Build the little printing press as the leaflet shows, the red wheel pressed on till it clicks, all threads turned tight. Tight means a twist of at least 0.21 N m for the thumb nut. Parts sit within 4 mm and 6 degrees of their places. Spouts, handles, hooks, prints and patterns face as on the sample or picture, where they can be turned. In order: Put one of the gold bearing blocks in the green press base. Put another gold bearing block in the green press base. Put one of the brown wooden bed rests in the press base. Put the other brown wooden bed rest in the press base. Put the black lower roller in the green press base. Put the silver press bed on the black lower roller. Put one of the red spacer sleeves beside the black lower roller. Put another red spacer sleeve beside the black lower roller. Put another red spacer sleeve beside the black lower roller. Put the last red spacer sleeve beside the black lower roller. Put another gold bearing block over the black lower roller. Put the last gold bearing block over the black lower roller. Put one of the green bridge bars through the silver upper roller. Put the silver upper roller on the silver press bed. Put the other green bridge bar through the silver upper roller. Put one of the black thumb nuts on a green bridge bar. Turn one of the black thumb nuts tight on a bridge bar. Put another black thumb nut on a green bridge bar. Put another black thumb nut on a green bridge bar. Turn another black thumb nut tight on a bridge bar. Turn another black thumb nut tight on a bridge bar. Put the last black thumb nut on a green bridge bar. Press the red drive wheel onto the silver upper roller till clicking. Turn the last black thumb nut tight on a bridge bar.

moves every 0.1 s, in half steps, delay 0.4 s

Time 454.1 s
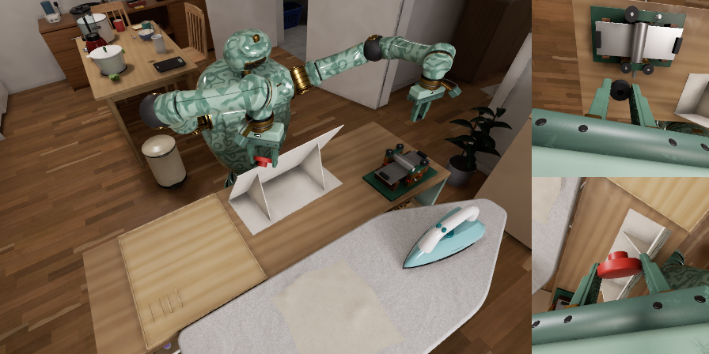C546 R497642405500600500405500532054e428606421 L633664474500600500407500463027e605625539

B500551500
B500549500
B500546500
B500542500
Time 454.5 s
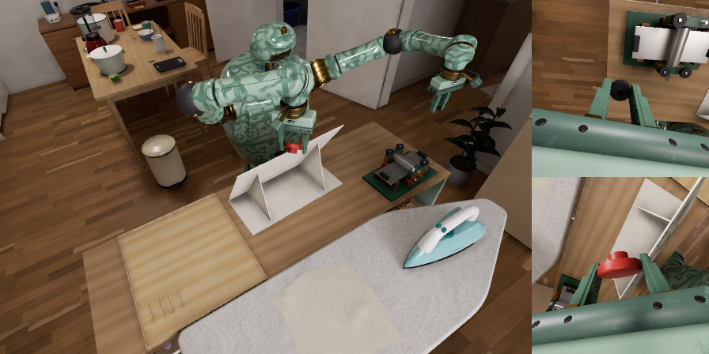C546 R518642417500600500405500532054e450606433 L654664486500600500407500463027e626625551

B500540500
B500537500
B500534500
B500530500
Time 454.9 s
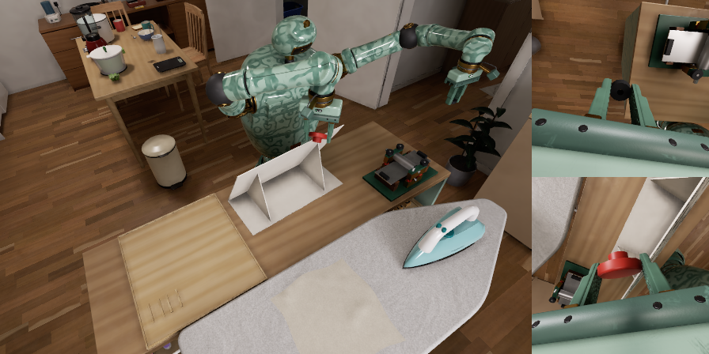C546 R537642428500600500405500532054e468606444 L672664496500600500407500463027e644625561

B500526500
B500523500
B500519500
B500515500
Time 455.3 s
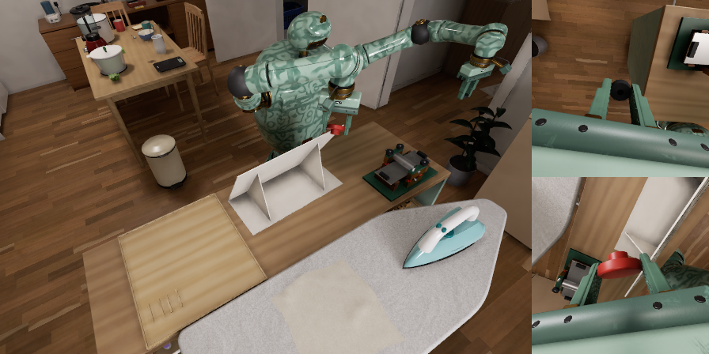C546 R552642437500600500405500532054e484606453 L688664505500600500407500463027e661625571

B500511500
B500508500
hold
hold
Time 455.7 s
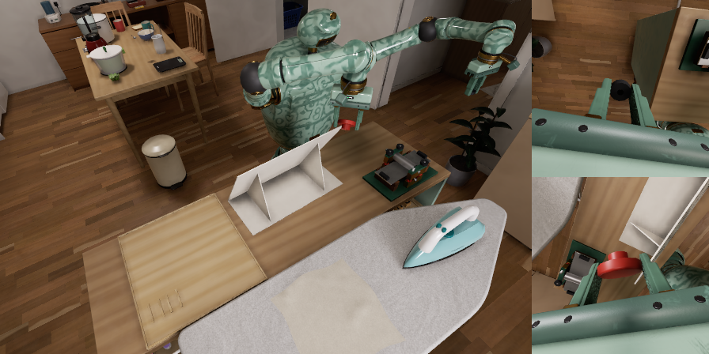C546 R559642441500600500405500532054e490606457 L695664509500600500407500463027e667625574

hold
hold
hold
L489502489500496500500
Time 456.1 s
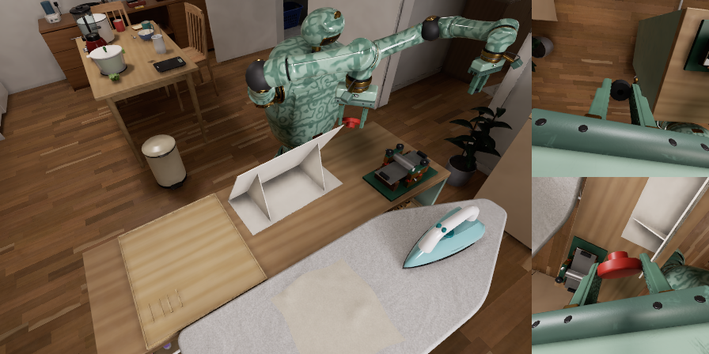C546 R563642442500600500405500532054e493606458 L698664511500600500407500463027e670625576

L471504474500492500500
L450510453500486500500
L433516438500482500500
L422518428500478500500
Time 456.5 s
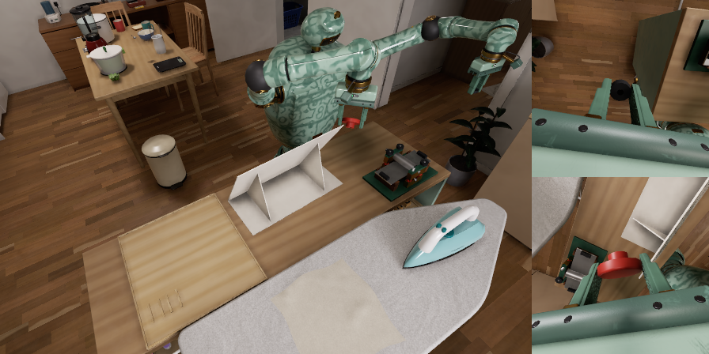C546 R562642442500600500405500532054e493606458 L698664511500600500407500463027e670625576

L420518426500478500500
L420518426500478500500
L420518424500476502500
L420518424500476502500
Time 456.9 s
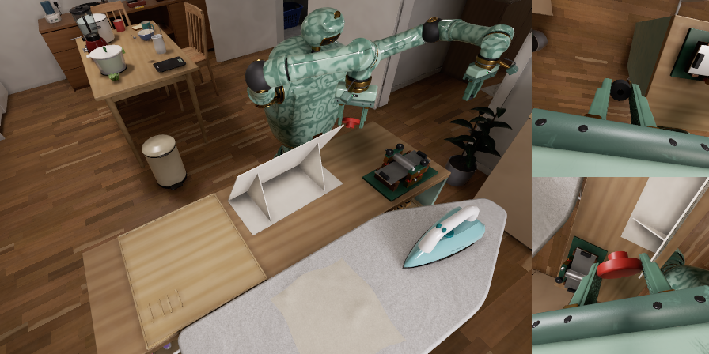C546 R562642442500600500405500532054e493606458 L686667500500600500412500453027e669626567

L420518424500478500500
L420518424498478500500
L420518426498476500500
L420518424500476500500
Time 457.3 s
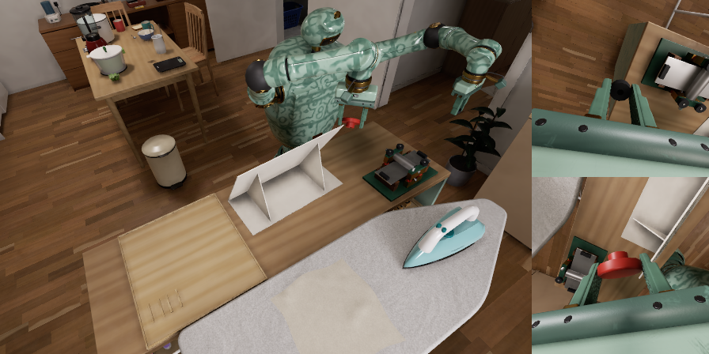C546 R562642442500600500405500532054e493606458 L671671485500600501420501440027e667627557

L420518422500478500500
L420518424498476500500
L422522426498474500500
L424526426498472500500
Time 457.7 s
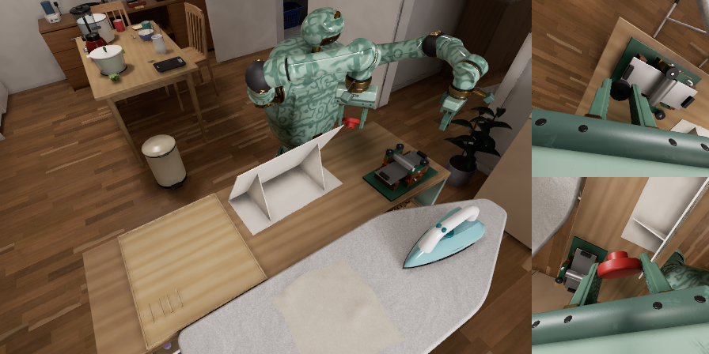C546 R562642442500600500405500532054e493606458 L654675469500600501431500427027e660628541

L430532430498468498500
L452536453500466498500
L477540477500468500500
L496538494498476500500
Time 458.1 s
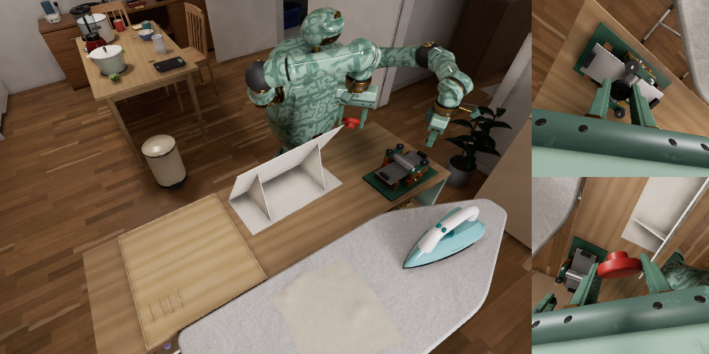C546 R562642442500600500405500532054e493606458 L637679453499600501445500416027e648631524

L502532500498486500500
L500520502
L498510502
L500502500
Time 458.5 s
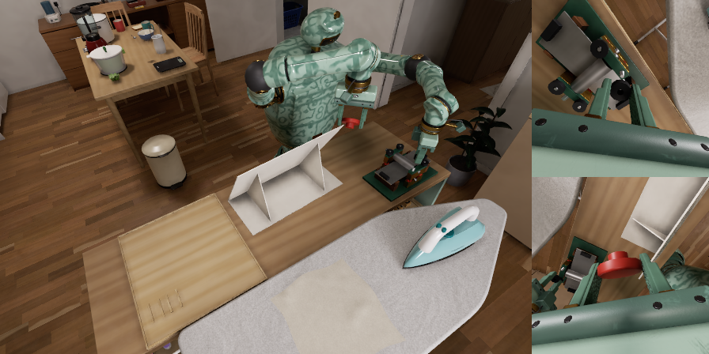C546 R562642442500600500405500532054e493606458 L626687443500600501466501406027e637637514

hold
hold
hold
hold
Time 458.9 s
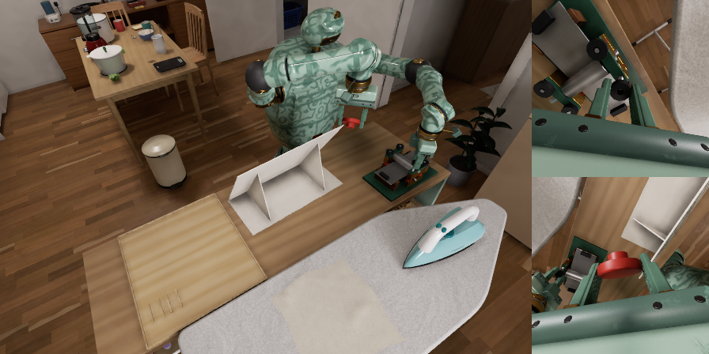C546 R562642442500600500405500532054e493606458 L626693442500600500472500404027e638640514

L500498502
L500498504
hold
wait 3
L502502500
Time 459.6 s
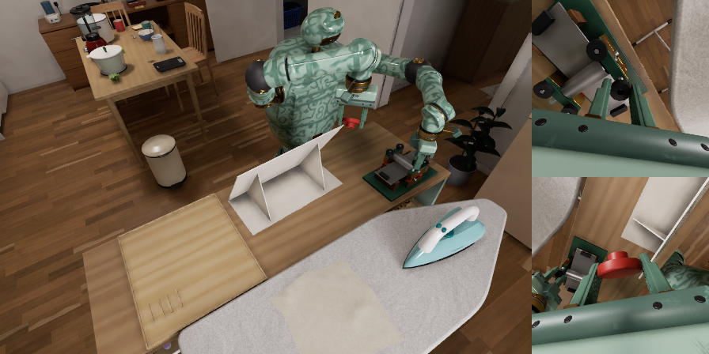C546 R562642442500600500405500532054e493606458 L626693442500600500472500404027e638640514

L502506500
L500508500
L500508502
L500510502
L500510500
L500508500
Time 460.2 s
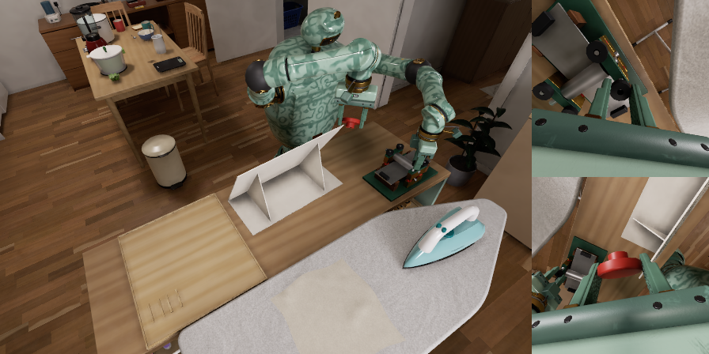C546 R562642442500600500405500532054e493606458 L626694442500600500472500404027e639640514

L500508502
L500510502
L500514502
L500500502
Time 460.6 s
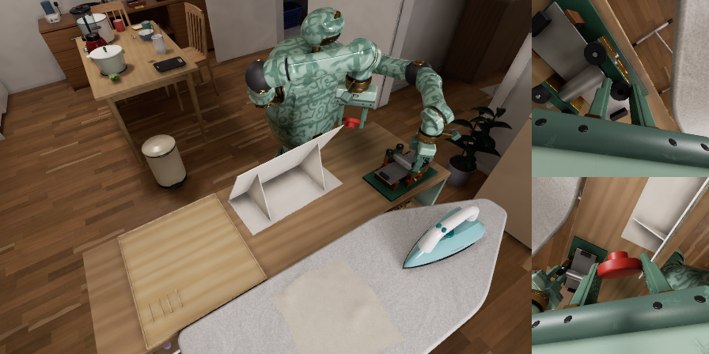C546 R562642442500600500405500532054e493606458 L627696442499600500472500404027e639642514

hold
L500500500500500500500
hold
hold
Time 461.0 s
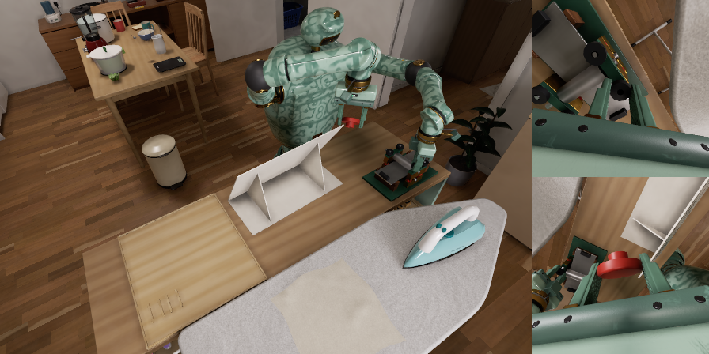C546 R562642442500600500405500532054e493606458 L627696442500600500472500404027e639642514

hold
L500498502
L498498504500498500500
L498498504498498500500
L498498504
L500502504
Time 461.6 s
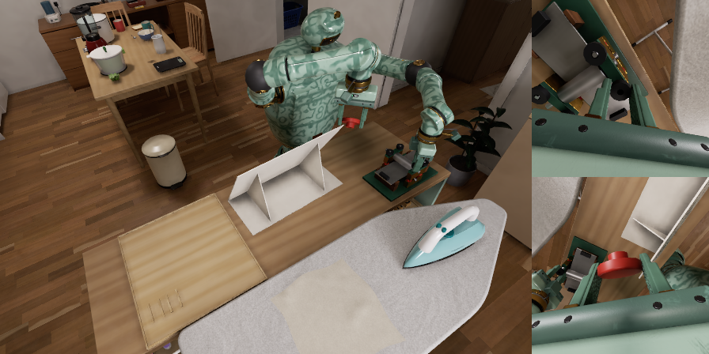C546 R562642442500600500405500532054e493606458 L627696442499600500472500404027e639642514

L500506502500500498500
L500508502
L500512502
L500500500500500500500
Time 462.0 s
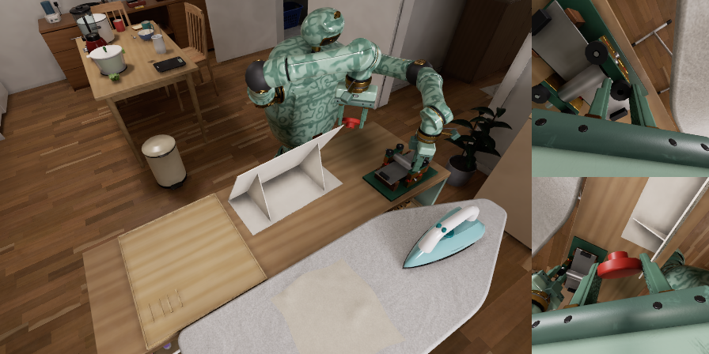C546 R562642442500600500405500532054e493606458 L626696443500600499473499404027e640642515

hold
hold
hold
hold
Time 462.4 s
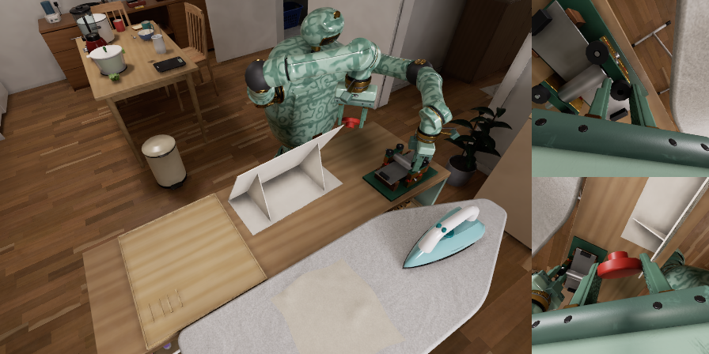C546 R562642442500600500405500532054e493606458 L626696443500600499473499404027e640642515

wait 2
L498500502
L498500504
L498502504
L498506502502500500500
L500512502
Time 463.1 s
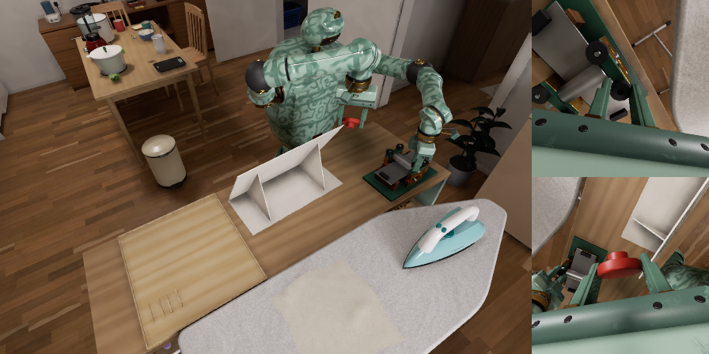C546 R562642442500600500405500532054e493606458 L626696443500600499473499404027e640642515

L500516502
L500500500500500500500
hold
hold
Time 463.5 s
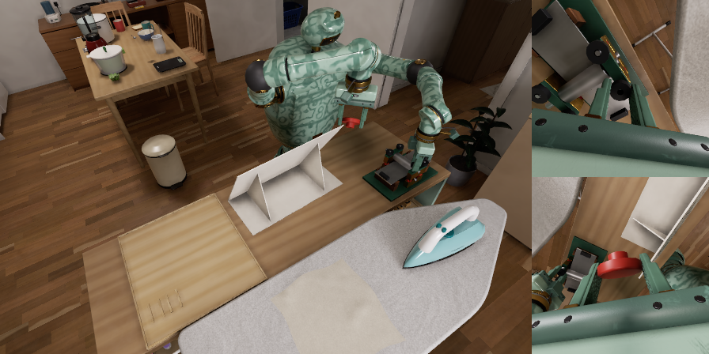C546 R562642442500600500405500532054e493606458 L626696443501600499473499404027e640642515

hold
hold
hold
L498500502
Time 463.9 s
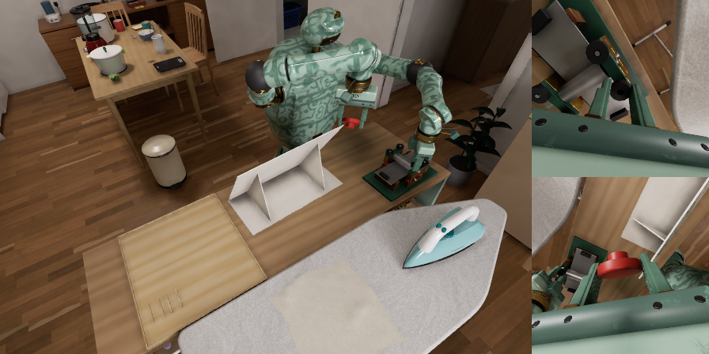C546 R562643442500600500405500532054e493607458 L626696443500600499473499404027e640642515

L498498502500502502500
hold
L500502502
L500506502
L500510502
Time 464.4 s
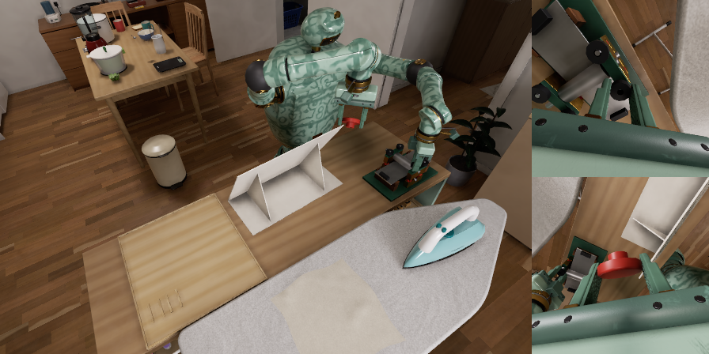C546 R562642442500600500405500532054e493606458 L626696443500600499473499404027e640642515

L500514502
L500500500
hold
hold
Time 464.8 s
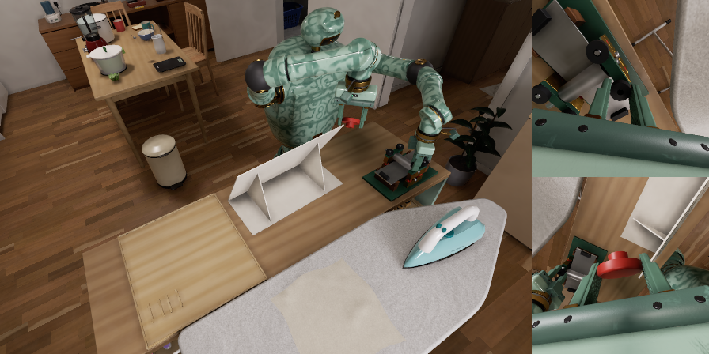C546 R562642442500600500405500532054e493606458 L626696443500600499473499404027e641642515

hold
hold
hold
L500498502
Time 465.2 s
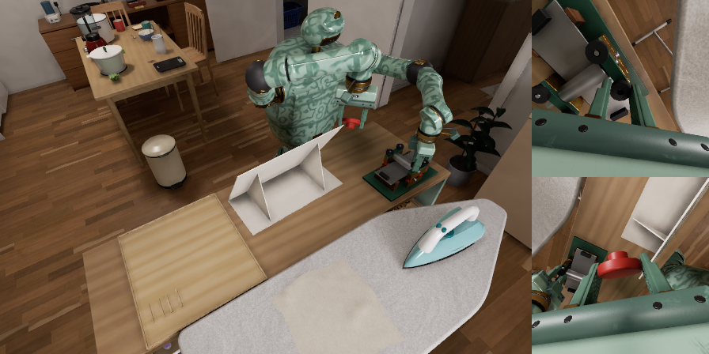C546 R562643442500600500405500532054e493607458 L626696443499600499473499404027e640642515

hold
L500498500
hold
L500502500
L500506500500500498500
L500510500
L500514500
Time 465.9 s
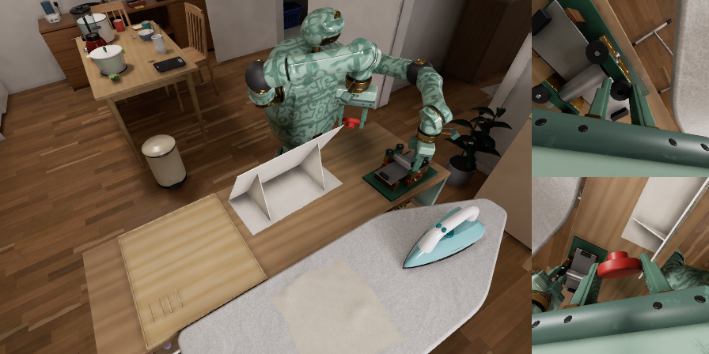C546 R562642442500600500405500532054e493606458 L626696443500600499473499404027e640642515

L500500500
hold
hold
hold
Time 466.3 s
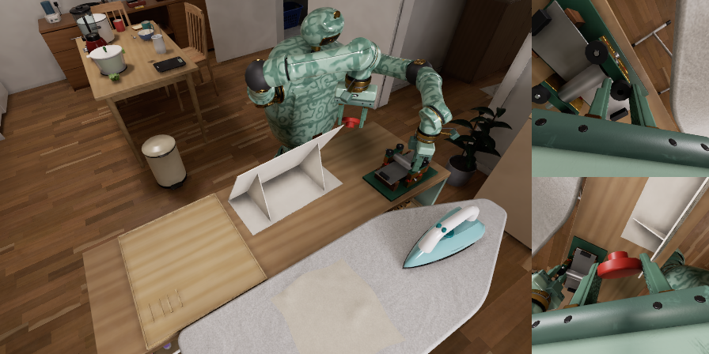C546 R562642443500600500405500532054e493606458 L626696443500600499473499404027e640642515

hold
hold
hold
L500498502
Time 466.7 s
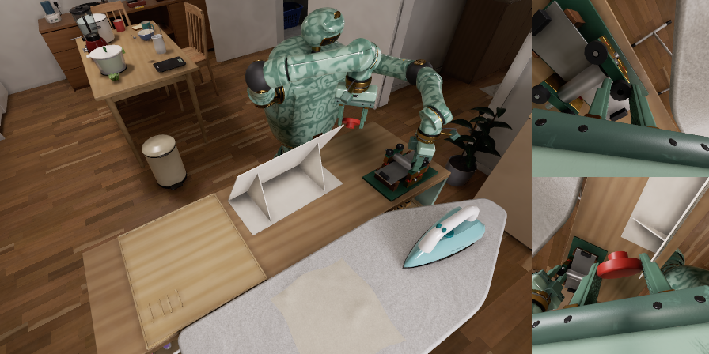C546 R562642442500600500405500532054e493606458 L626696443500600499473499404027e640642515

L502498500
L502500500
L500504500
L500508502
L500512502
L500500500
hold
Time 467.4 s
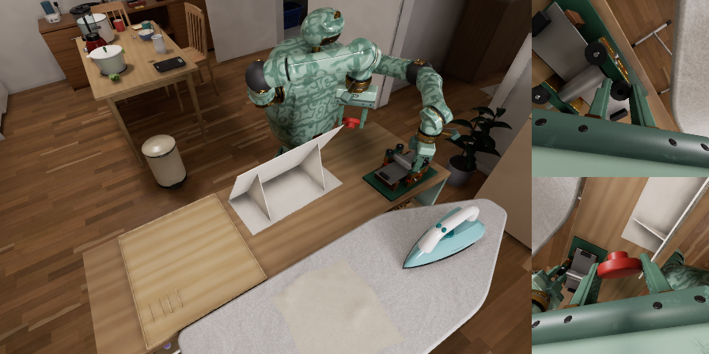C546 R562642442500600500405500532054e493606458 L627696443500600499472499404027e640642514

hold
hold
hold
hold
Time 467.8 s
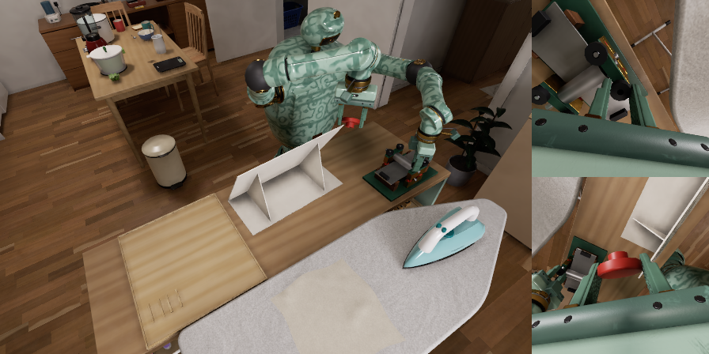C546 R562642442500600500405500532054e493606458 L627696443500600499473499404027e640642515

hold
L500498504
L500496504502498500500
L500498504
L498504502500500500500
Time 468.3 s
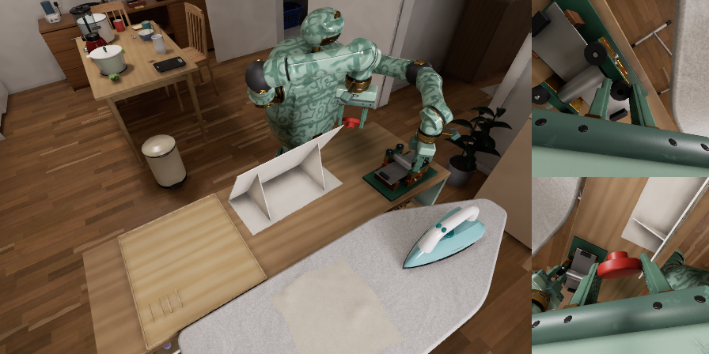C546 R562642442500600500405500532054e493606458 L627696442500600499473499404027e640642514

L498508502
L498510502
L498514502
L500500500
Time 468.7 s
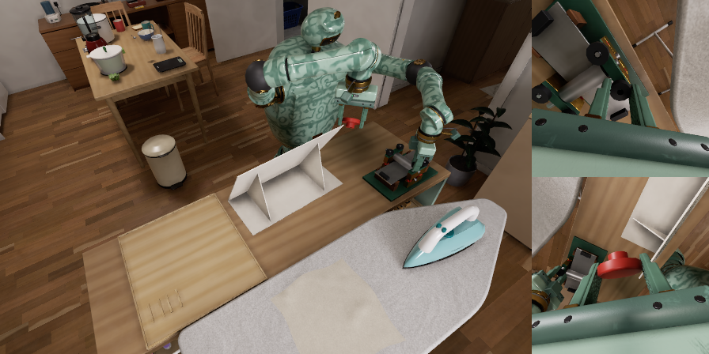C546 R562642442500600500405500532054e493606458 L627696443500600500473500404027e640641514

hold
hold
hold
hold
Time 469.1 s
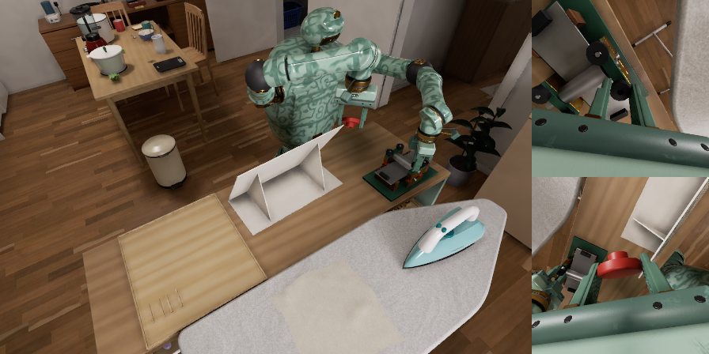C546 R562642442500600500405500532054e493606458 L627696443500600499473499404027e640642515

hold
L498498504
hold
L500500504500500502500
L500504502
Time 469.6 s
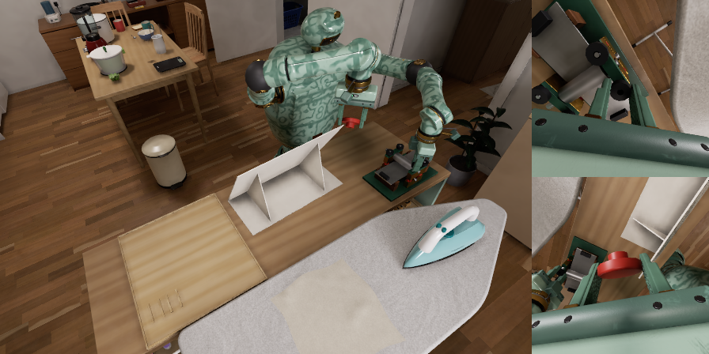C546 R562642442500600500405500532054e493606458 L627696443500600500473500404027e640642514

L500508502
L500512500
L500500500500500500500
hold
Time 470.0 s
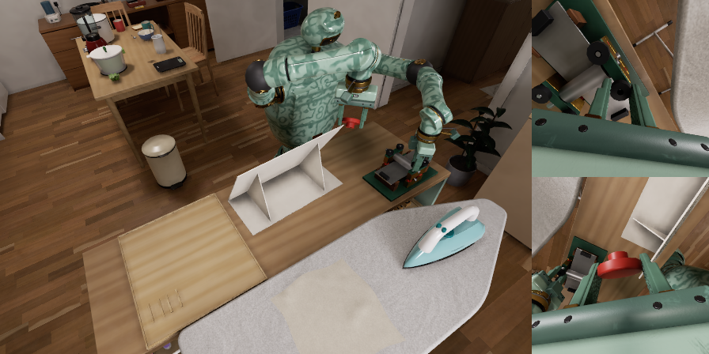C546 R562642442500600500405500532054e493606458 L627696443500600500473500404027e640642515

hold
hold
hold
hold
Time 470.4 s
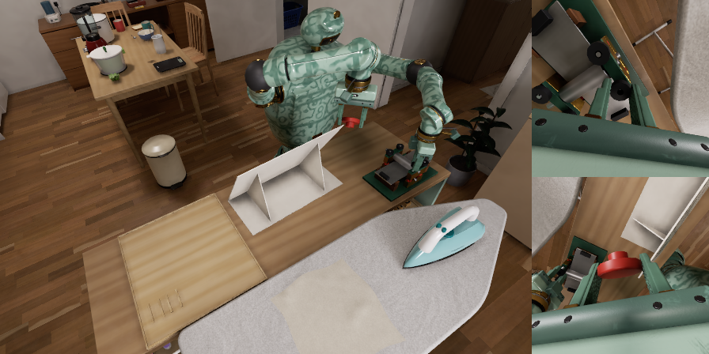C546 R562642442500600500405500532054e493606458 L627696443500600499473499404027e640642515

L500496502
L498494500502502500500
hold
L496498498
L498498498
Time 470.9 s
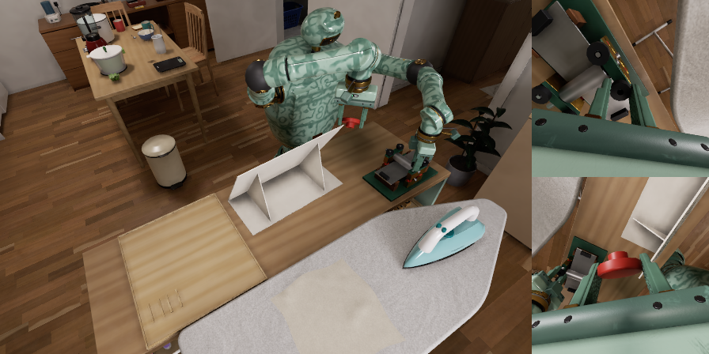C546 R562642442500600500405500532054e493606458 L627696443499600499473499404027e641642515

hold
hold
hold
L500502502
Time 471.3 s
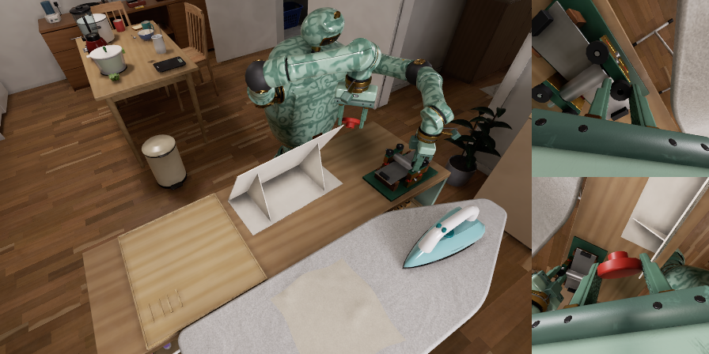C546 R562642442500600500405500532054e493606458 L626695443499600500472500404027e639641514

L498504500
L498506500
L498508502
L500508502
L500508502
L500508502
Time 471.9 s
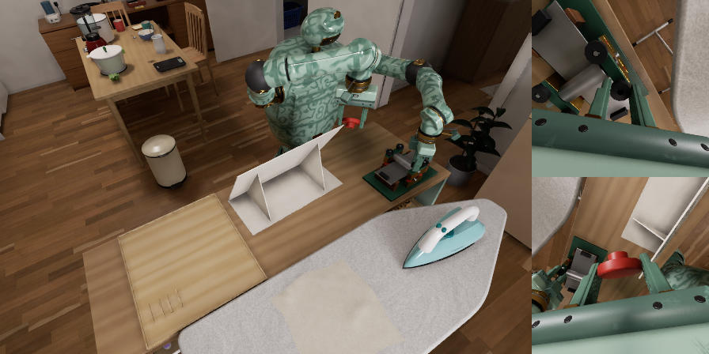C546 R562642442500600500405500532054e493606458 L626696443499600500472500404027e639642514

L500506502
hold
hold
L500502502500512498500
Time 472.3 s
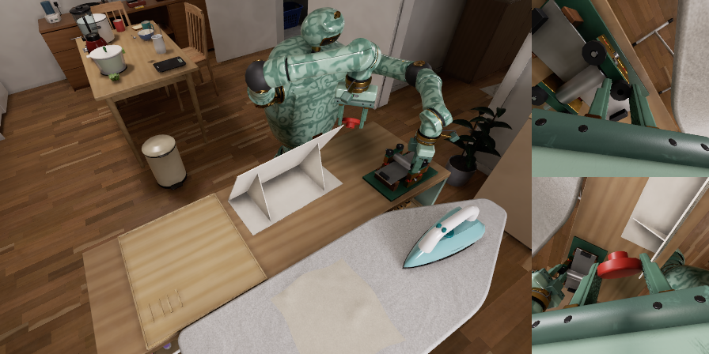C546 R562642442500600500405500532054e493606458 L626698442499600500472500404027e639643514

L500502502500528500500
L500502502500560500500
L500502502500590500500
L500502502500608500500
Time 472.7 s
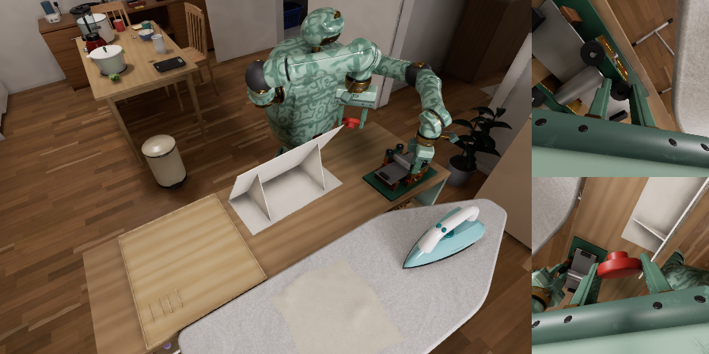C546 R562642442500600500405500532054e493606458 L626698442500600500472500404027e639643514

L500502502500610500500
L500502502498612500500
L500502502498610500500
L500502502500612500500
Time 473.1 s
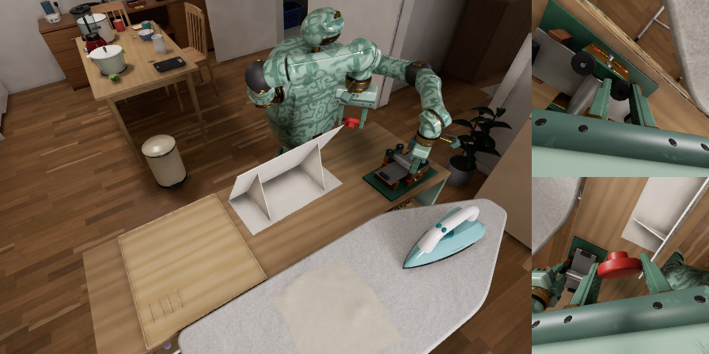C546 R562642442500600500405500532054e493606458 L626698442500600500436500423027e639642514

L500500502500608500500
L500500502498610500500
L500500502500610500500
L500500502500608500500
